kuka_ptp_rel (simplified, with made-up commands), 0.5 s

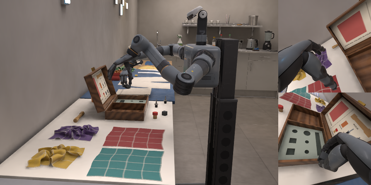R joints 19 91 -23 118 113 -53 -23, 492 -284 973, -13 11 -99, 63 78 1, 21, tips 16 26 123, 25 64 124, 6 64 124, -13 42 57. L joints 39 61 -19 129 54 -98 53, 545 212 1117, 0 0 -100, -100 0 0, 96, tips 17 13 122, 29 -106 123, 6 -107 125, -18 -107 121. Torso joints 664. Base. Camera 555 1973 1415, -6 -98 -21, -100 6 1

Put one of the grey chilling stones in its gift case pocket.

R: PTP_REL {A1 -1.41, A2 -0.81, A3 1.56, A4 7.31, A5 3.49, A6 -5.16, A7 -10.05}
R: GRIP(6.9)
R: SET_thumb({thumb_x 1.1, thumb_y 0.1, thumb_z -0.1})
R: SET_ring({ring_x -0.2, ring_y 1.4, ring_z -1.3})
L: PTP_REL {A1 0.04, A2 -0.02, A3 -0.05, A4 -0.07, A5 -0.01, A6 0.01, A7 -0.02}
